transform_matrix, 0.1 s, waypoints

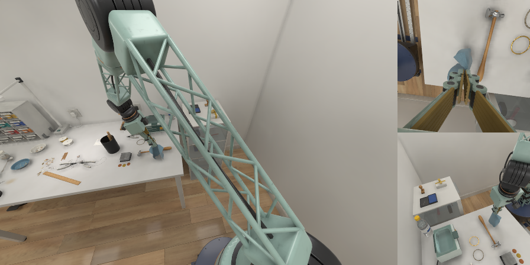R 728 384 162, 0 -27 -96, 100 1 0, 2. Camera 62 194 829, 73 -14 -67, -19 -98 0
matrix: -0.005 1.000 0.002 0.728 0.963 0.005 -0.270 0.384 -0.270 0.001 -0.963 0.162; gripper: 0.002

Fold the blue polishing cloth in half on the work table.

matrix: -0.002 1.000 0.006 0.724 0.961 0.003 -0.275 0.373 -0.275 0.005 -0.961 0.158; gripper: 0.000
